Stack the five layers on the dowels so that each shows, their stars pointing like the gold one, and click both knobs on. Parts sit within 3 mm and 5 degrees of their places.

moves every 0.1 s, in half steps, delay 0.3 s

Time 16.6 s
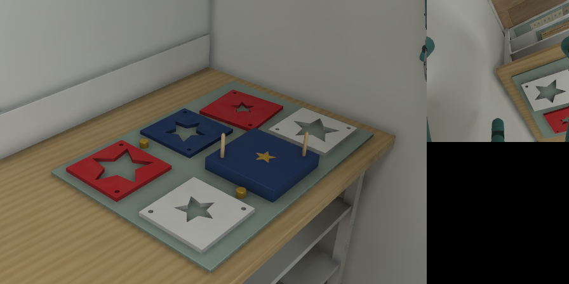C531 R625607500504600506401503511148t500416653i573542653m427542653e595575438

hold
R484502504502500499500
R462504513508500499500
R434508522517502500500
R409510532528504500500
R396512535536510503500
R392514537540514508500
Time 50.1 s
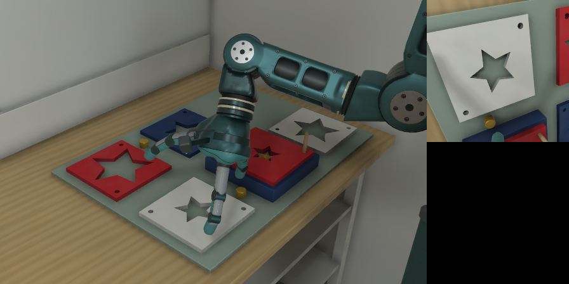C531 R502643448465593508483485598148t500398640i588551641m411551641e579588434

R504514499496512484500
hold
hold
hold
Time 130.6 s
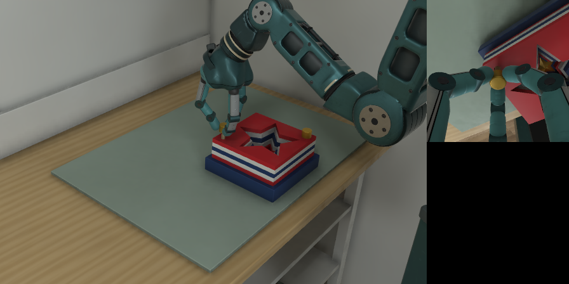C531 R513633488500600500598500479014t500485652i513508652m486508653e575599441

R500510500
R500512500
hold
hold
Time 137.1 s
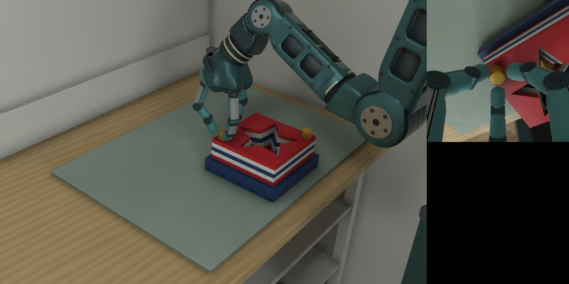C531 R513635488500600500598500479025t500480653i518510653m482510653e575599441

R500504500
hold
hold
Rt500505500i496498500m505497500
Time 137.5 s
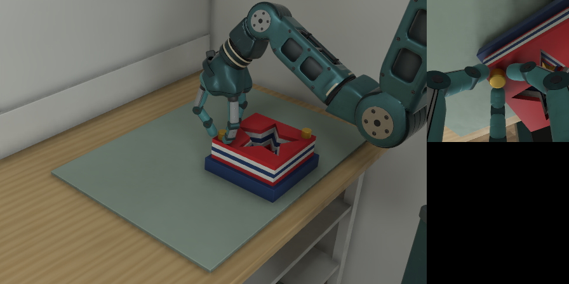C531 R513637488500600500598500479025t500480653i518510652m482510653e576599441

hold
Rt500505500i496497500m505497500
Rt500500499i495497500m501499500
Rt500502499i499499499m502499499
Rt500504498i497498498m505497497
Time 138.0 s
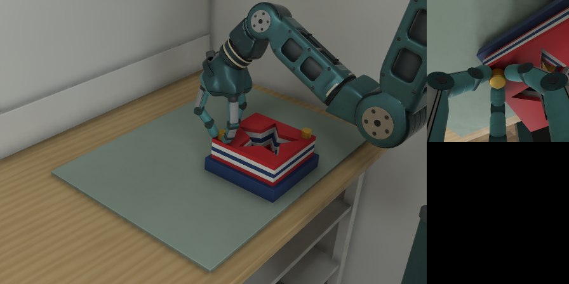C531 R513637488500600500598500479018t500483653i515509653m485509653e576599441

Ri498499498m505497498
R500498500
R500494500t500503499m504498498
R500492500
R500492500
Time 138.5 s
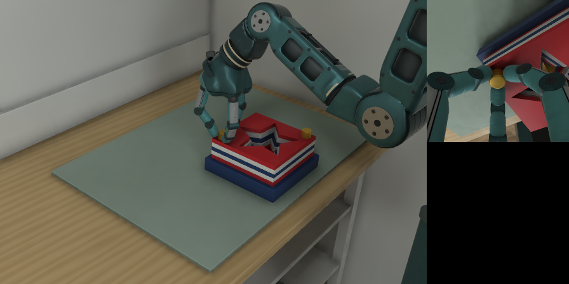C531 R513637488500600500598500479016t500483653i514508652m486508653e576599441

hold
hold
R500496500
hold
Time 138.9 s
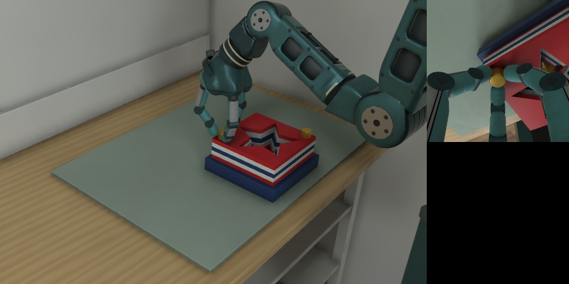C531 R513636488500600500598500479017t500483653i515508652m486508653e576599441

Rt500502499i498499499m502498499
R500496500t500501500i499500500m501500500
R500486500t500499500i501500500m499500500
R502470499t500498500i502501500m499501500
R501450493501500502500t500497500i502501500m498501500
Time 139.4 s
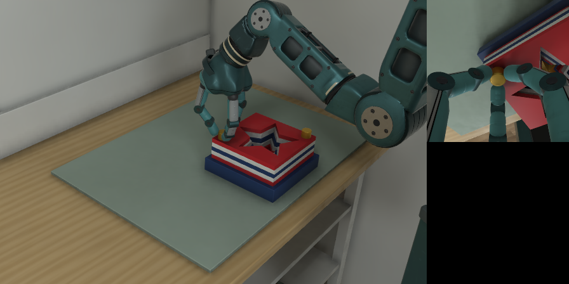C531 R513636488500600500598500479017t500483653i515509652m486508653e575599441

R499430477505500507500t500493500i507504500m493504500
R495422455510500513500t500488500i511506500m489506500
R493428429517500521500t500485500i514508500m486508500
R492442415519500525500t500483500i516509500m484509500
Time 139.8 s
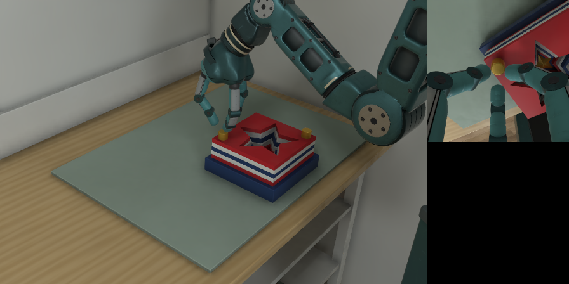C531 R513630487499600501598501479020t500481653i516509653m485509653e575599442

R493458417519500525500t500484500i515508500m485509500
R493472429517500521500
R494482448513500516500m494503499
R496488467507500512500i502501500
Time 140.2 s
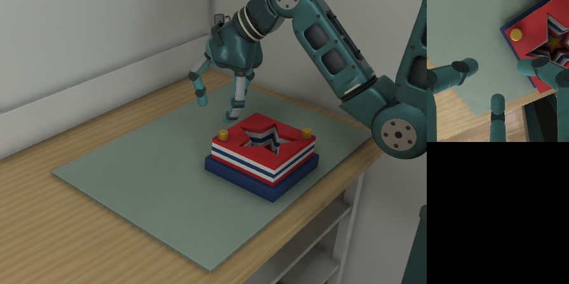C531 R511614473484598513596519481057t500463653i532518653m469518653e581600435

R498496484
R500500496501500502500
hold
hold
